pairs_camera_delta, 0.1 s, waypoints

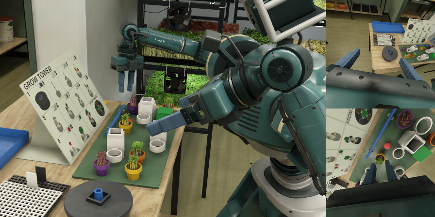R -137 -73 1522, -9 94 32, 79 -13 60, 26. L 15 10 703, -76 33 56, 45 -35 82, 110. Base. Camera 737, 4 -91 -41

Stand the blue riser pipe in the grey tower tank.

R: position x=-10 y=+9 z=+23 rotation rx=-6.1 ry=+12.6 rz=+0.2 | L: position x=+0 y=+0 z=+0 rotation rx=-0.2 ry=+0.0 rz=+0.5 | base forward=-1 left=+0 turn_left=+0.0
